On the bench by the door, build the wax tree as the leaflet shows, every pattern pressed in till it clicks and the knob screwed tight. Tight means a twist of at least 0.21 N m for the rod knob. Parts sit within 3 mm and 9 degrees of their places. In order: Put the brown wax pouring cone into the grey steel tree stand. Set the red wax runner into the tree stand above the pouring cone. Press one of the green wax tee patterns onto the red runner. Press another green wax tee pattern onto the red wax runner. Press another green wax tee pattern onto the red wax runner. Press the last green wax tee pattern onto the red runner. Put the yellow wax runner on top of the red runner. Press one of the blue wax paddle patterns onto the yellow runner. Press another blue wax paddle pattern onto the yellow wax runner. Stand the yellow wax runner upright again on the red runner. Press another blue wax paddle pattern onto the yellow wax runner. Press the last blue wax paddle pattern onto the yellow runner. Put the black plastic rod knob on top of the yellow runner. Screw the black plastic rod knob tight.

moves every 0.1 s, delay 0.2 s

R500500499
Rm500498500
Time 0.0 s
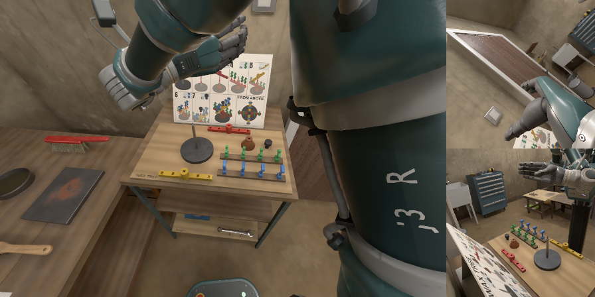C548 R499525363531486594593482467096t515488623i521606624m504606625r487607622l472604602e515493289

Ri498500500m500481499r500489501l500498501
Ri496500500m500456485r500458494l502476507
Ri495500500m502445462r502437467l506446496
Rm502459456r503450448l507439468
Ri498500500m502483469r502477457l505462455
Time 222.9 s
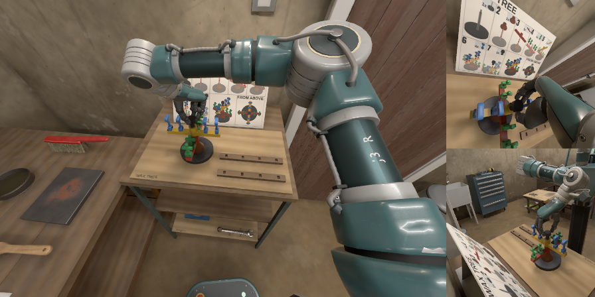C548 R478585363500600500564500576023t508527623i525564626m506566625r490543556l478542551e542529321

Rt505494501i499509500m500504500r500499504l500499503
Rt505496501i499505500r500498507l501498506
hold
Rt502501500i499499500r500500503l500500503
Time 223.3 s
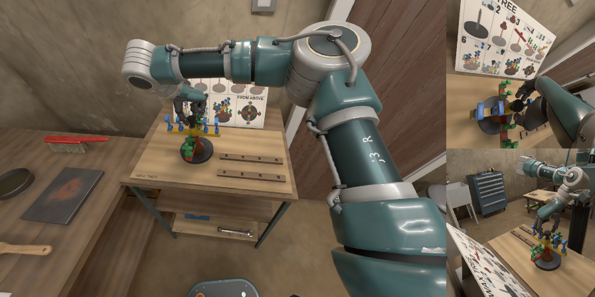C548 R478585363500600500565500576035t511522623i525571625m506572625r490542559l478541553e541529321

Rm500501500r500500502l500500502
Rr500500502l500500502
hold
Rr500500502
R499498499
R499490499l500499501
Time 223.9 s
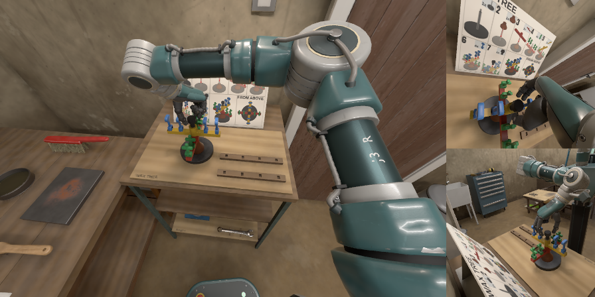C548 R478585363500600500565500576036t514521624i524572625m506573625r490541565l478540559e541529321

R499479498
R501467498
R504459497t501496500i500504500m500503500e502475490
R512457496t501490500i500510500m500509500e509470487
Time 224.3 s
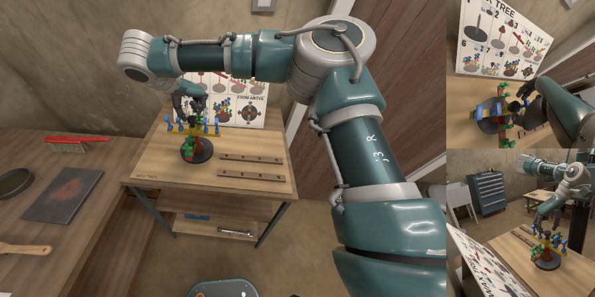C548 R478579362500600500565500576036t514521624i524572625m506573625r490541566l478539560e541527320

R519459493e516466484
R524467492e521473486
R523473492e520481489
R516483494
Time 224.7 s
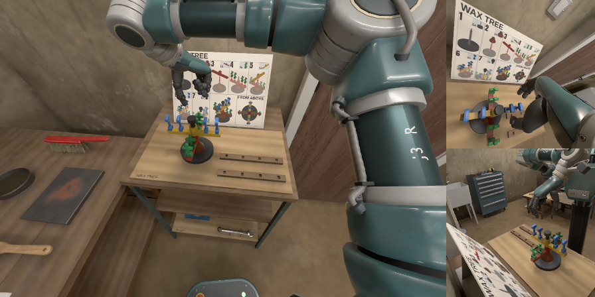C548 R483563361500600500565500576053t515513624i524581625m506581625r490541566l478539560e545516315

R509489496
hold
hold
hold
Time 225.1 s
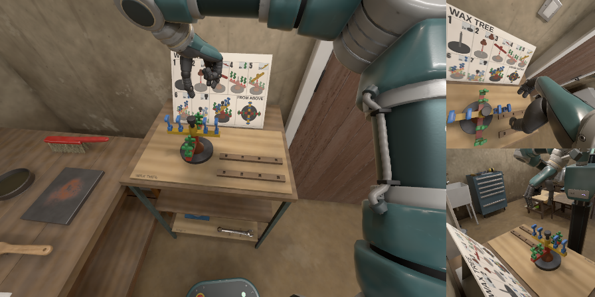C548 R489557359500600500565500576055t515512624i524582625m506582625r490541566l478539560e551511312

hold
R500499499
hold
hold
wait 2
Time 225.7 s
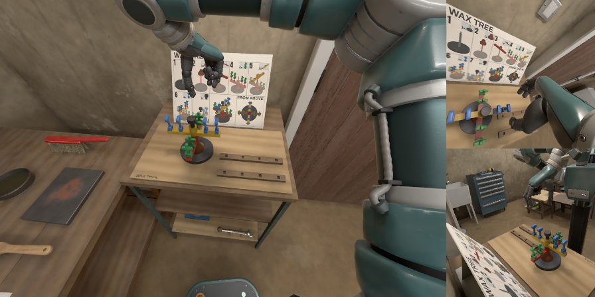C548 R490557359500600500565500576055t515512624i524582625m506582625r490541566l478539560e552511312

hold
hold
hold
hold
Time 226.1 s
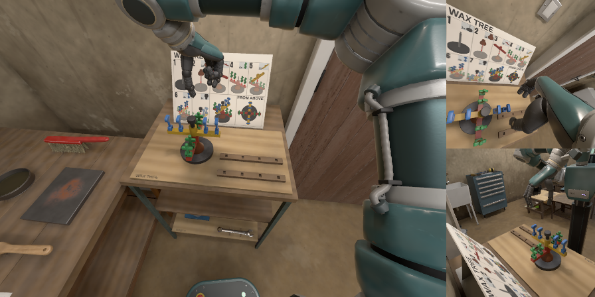C548 R490556359500600500565500576055t515512624i524582625m506582625r490541566l478539560e552511312

hold
hold
hold
